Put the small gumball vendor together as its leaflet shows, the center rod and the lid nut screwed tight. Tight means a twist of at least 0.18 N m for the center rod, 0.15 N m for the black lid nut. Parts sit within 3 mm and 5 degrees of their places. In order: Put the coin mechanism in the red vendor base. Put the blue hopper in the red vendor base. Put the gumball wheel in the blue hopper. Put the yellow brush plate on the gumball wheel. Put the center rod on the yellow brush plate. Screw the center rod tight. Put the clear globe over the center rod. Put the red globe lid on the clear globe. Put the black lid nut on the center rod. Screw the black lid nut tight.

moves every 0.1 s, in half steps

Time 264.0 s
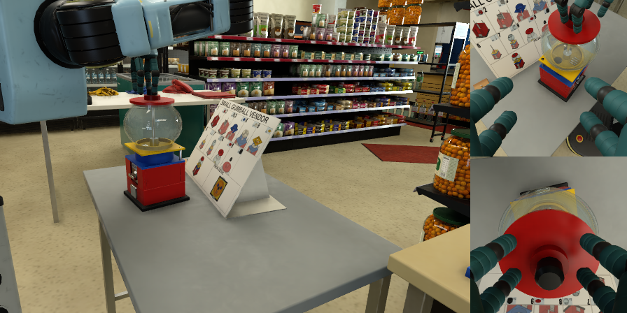C518 R441529487500600500457499590056t519464631i519536631m481536631r481465631e499483436 L396514519573565479472500404064t519540631i519460631m481460631r481540631e290503500

R501500497
R501500497500500500500
hold
Rm500488501r500511501
Rm500486499r500514499
Rm500483497r500517497
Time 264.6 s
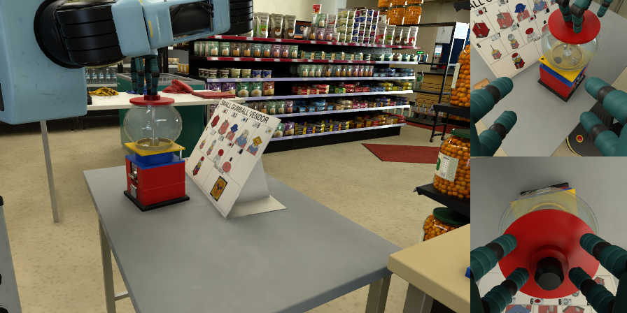C518 R441529487500600500457500590056t519464631i519536631m481525631r481475631e499483436 L396514519573565479472500404064t519540631i519460631m481460631r481540631e290503500

Rm500483496r500517496
Rm500484495r500516495
Rm500484494r500516494
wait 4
R497498504500548500500
R495498512500594500500
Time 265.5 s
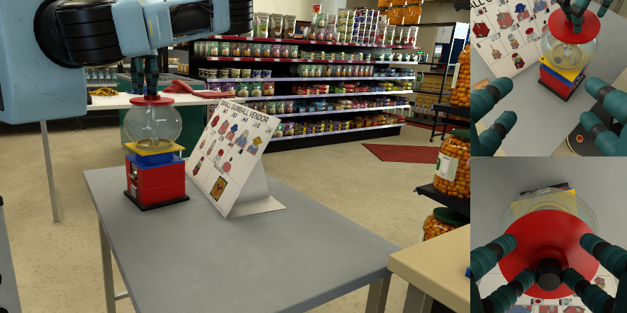C518 R441529487500600500461500592056t519464631i519536631m481521630r481480629e498483437 L396514519573565479472500404064t519540631i519460631m481460631r481540631e290503500

R496498518500632500500
R501498520500646500500e486476507
R506498520500650500500e489474501
R512498519500652500500
R516498514502650499500
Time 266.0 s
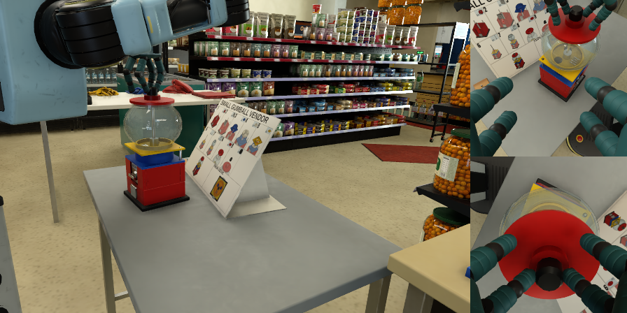C518 R441529492500600499555501583056t519464631i519536631m481521630r481480629e496479438 L396514519573565479472500404064t519540631i519460631m481460631r481540631e290503500

R520498512502650499500
R523498506502650499500
R525498500500652500500e501476486
R525498496500652500500e503472480
R525498491500652500500
